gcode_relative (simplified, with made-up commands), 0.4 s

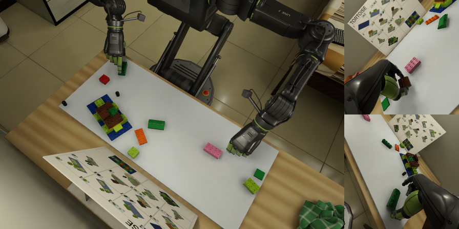R 369 -67 60, 1 0 -100, 86 52 1, 56, tips 15 -2 124, 15 95 125, 6 44 74, -10 40 66, -22 39 59. L 421 513 59, 0 0 -100, -97 25 0, 15, tips 15 -25 124, 16 -66 125, 7 -44 69, -10 -40 61, -21 -40 55. Base. Camera 808 480 877, -39 -25 -89, -58 81 3

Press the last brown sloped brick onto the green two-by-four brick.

T1 G91 G1 X0.0 Y0.0 Z0.0 A0.0 B0.0 C0.0 S56.4
T2 G91 G1 X28.4 Y-88.0 Z29.1 A0.0 B-0.1 C-18.6 S0.8
T2 M100 (middle) 0.1 -0.1 -3.0
T2 M100 (ring) 0.1 -0.4 -2.8
T2 M100 (little) -0.5 0.1 -2.3
